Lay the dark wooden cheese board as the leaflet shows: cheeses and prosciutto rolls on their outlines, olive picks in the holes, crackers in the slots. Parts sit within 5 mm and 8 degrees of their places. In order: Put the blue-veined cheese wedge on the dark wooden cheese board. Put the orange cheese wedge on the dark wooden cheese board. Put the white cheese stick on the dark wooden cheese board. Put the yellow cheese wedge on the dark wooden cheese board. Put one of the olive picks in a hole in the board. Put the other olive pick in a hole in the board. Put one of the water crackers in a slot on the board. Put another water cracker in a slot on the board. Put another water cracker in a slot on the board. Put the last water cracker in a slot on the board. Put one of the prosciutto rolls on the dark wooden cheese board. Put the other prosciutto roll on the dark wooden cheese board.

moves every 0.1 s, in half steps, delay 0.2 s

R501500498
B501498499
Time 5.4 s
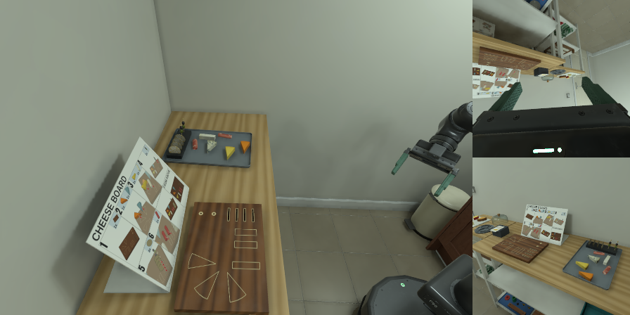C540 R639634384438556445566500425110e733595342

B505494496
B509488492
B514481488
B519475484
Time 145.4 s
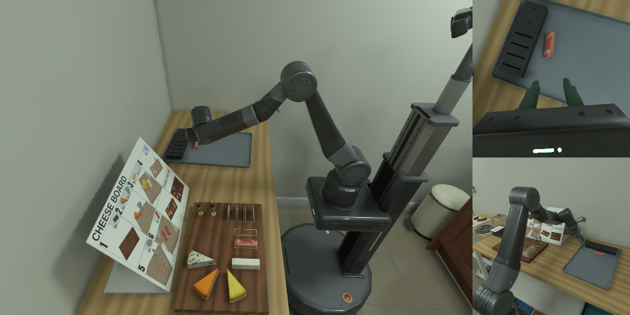C540 R462674489487586549596499527043e549585444

R483526547501510502500
R491526529
R498516514502500501500
hold
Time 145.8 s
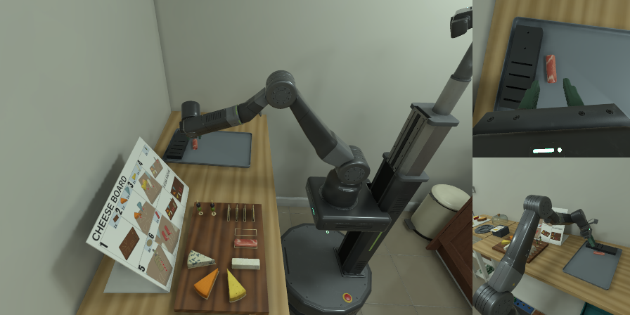C540 R457678502492586550599500515043e543591449

hold
hold
hold
hold
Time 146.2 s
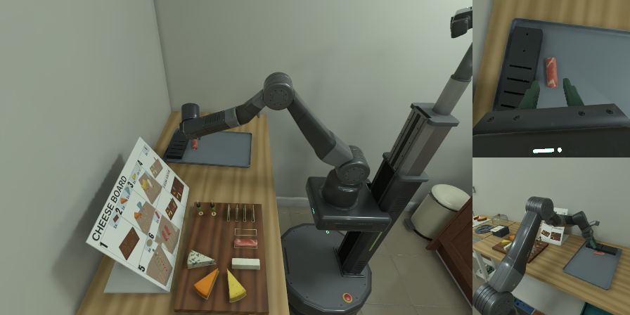C540 R456680503492586551599500515043e541593450

R504498495
hold
hold
hold
R500512508
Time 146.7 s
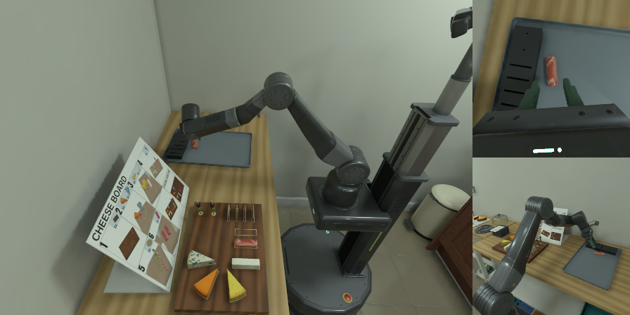C540 R457680503492586551599500515043e542592450

R499524516
R500532521500502500500
R500532521
R498534520
R498534520
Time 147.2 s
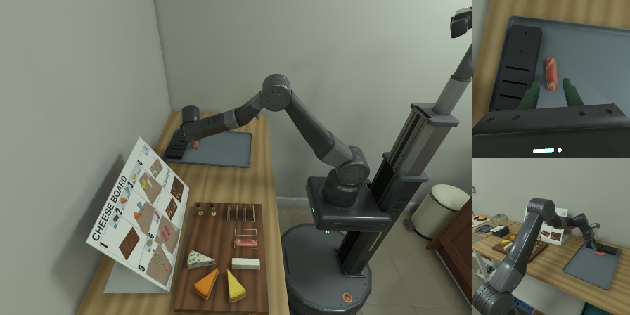C540 R456686506493586551599500515043e539596452

R499528518
R500522515
R502512507
hold
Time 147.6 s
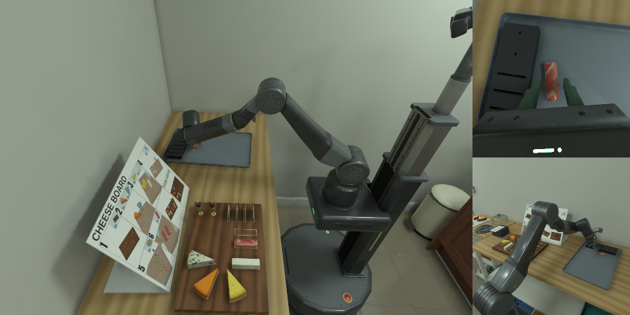C540 R455693511493586551599500514043e536600455

hold
R500498500500500500478
hold
R502498499
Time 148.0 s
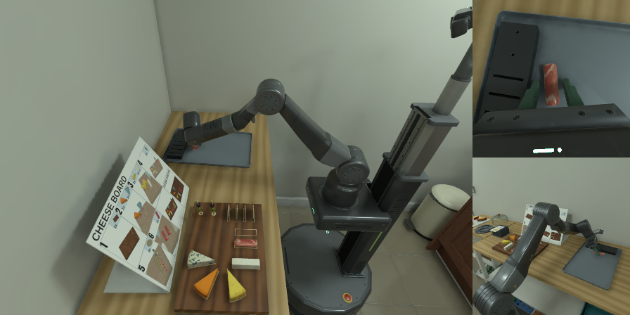C540 R455694511493586551599500515043e536600455

hold
hold
hold
hold
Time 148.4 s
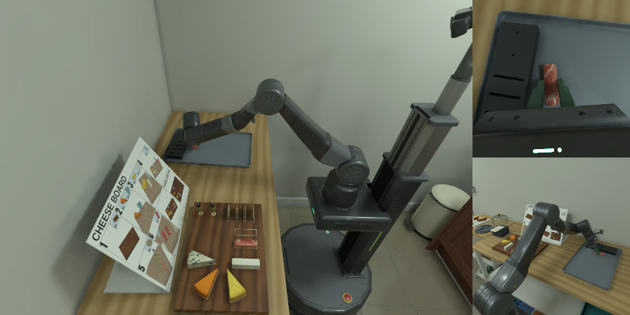C540 R455694511493586551599500515024e536600455

hold
R501476498
R503452490500498500500
R514444469500490500500
R527452446500484500500
R535466425500478500500
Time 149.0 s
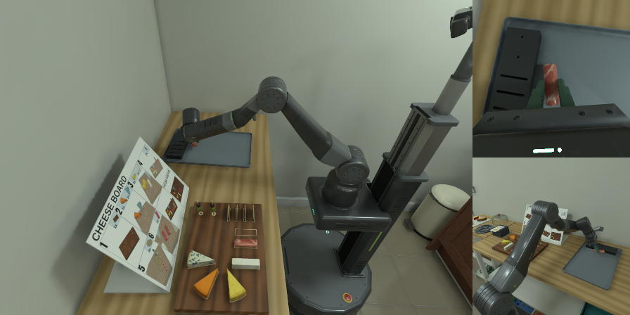C540 R456687509491586550598500518024e540595453

R542480410500472500500
R544486403500470500500
R546486403500470500500
R546488403500470500500
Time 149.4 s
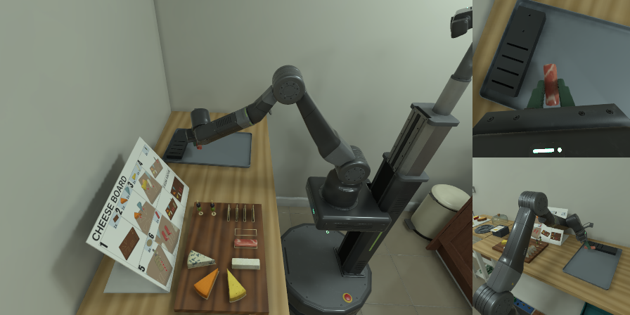C540 R465681490481586548593500537024e551582444

R546488403500472500500
R544488403498472499500
R544490403498470499500
R546490403501470498500
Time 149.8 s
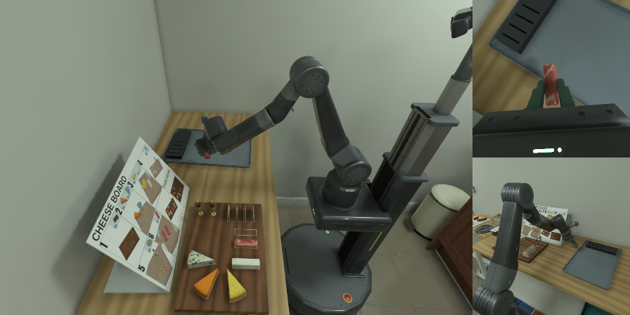C540 R474679469471586543583500557024e564573436

R546488403501470498500
R546490403498470499500
R546492403498470499500
R546492403498470499500
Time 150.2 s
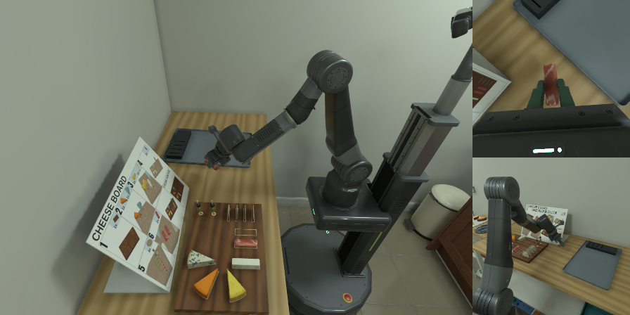C540 R484677447462586535567499574024e576567430

R546492403498472499500
R546492403500472500500
R547492401500470500500
R547492401498470499500
